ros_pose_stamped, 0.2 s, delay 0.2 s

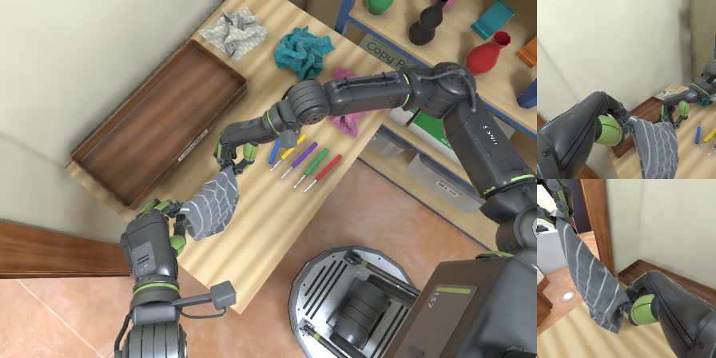R 556 -28 191, -14 60 -78, 93 34 10, 0, tips 16 43 122, 21 55 125, 4 54 124, -12 51 122, -28 53 109. L 545 106 334, 18 -47 -86, -86 35 -37, 0, tips 16 -44 122, 21 -57 125, 4 -54 124, -12 -52 122, -27 -54 109. Base. Camera 375 97 933, 14 -21 -97, -81 -59 1
right_pose: {position: {x: 0.5555, y: -0.0285, z: 0.1911}, orientation: {x: -0.528, y: -0.783, z: -0.223, w: 0.240}}
right_gripper: {position: 0.0000}
right_thumb: {thumb_x: 0.0156, thumb_y: 0.0433, thumb_z: 0.1222}
right_index: {index_x: 0.0214, index_y: 0.0555, index_z: 0.1252}
right_middle: {middle_x: 0.0038, middle_y: 0.0542, middle_z: 0.1239}
right_ring: {ring_x: -0.0125, ring_y: 0.0511, ring_z: 0.1216}
right_little: {little_x: -0.0276, little_y: 0.0532, little_z: 0.1090}
left_pose: {position: {x: 0.5445, y: 0.1063, z: 0.3341}, orientation: {x: 0.512, y: -0.819, z: 0.256, w: 0.050}}
left_gripper: {position: 0.0000}
left_thumb: {thumb_x: 0.0156, thumb_y: -0.0437, thumb_z: 0.1222}
left_index: {index_x: 0.0211, index_y: -0.0567, index_z: 0.1252}
left_middle: {middle_x: 0.0042, middle_y: -0.0541, middle_z: 0.1239}
left_ring: {ring_x: -0.0125, ring_y: -0.0517, ring_z: 0.1217}
left_little: {little_x: -0.0274, little_y: -0.0535, little_z: 0.1095}
base: {forward: 0.0000, left: 0.0000, turn_left: 0.000}

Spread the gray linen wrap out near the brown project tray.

right_pose: {position: {x: 0.5266, y: -0.0508, z: 0.2272}, orientation: {x: -0.540, y: -0.787, z: -0.233, w: 0.188}}
right_thumb: {thumb_x: 0.0166, thumb_y: 0.0513, thumb_z: 0.1192}
right_index: {index_x: 0.0208, index_y: 0.0488, index_z: 0.1228}
right_middle: {middle_x: 0.0039, middle_y: 0.0535, middle_z: 0.1242}
right_ring: {ring_x: -0.0125, ring_y: 0.0515, ring_z: 0.1216}
right_little: {little_x: -0.0276, little_y: 0.0540, little_z: 0.1090}
left_pose: {position: {x: 0.5183, y: 0.1197, z: 0.3289}, orientation: {x: 0.512, y: -0.819, z: 0.255, w: 0.051}}
left_thumb: {thumb_x: 0.0166, thumb_y: -0.0513, thumb_z: 0.1193}
left_index: {index_x: 0.0202, index_y: -0.0506, index_z: 0.1226}
left_middle: {middle_x: 0.0043, middle_y: -0.0530, middle_z: 0.1234}
left_ring: {ring_x: -0.0125, ring_y: -0.0525, ring_z: 0.1218}
base: {forward: 0.0000, left: -0.0001, turn_left: 0.000}
